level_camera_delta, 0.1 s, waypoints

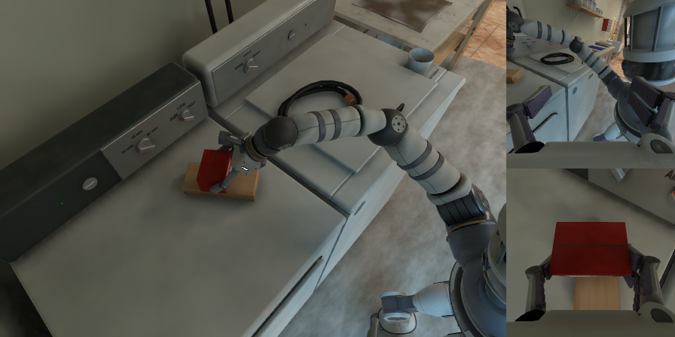R -126 686 449, -67 74 8, 13 1 99, 93. L 230 570 62, 31 16 94, 95 -14 -29, 120. Camera 1692, -5 83 55, 100 6 0

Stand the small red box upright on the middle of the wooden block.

R503521513501501500493 L499500499500500500500
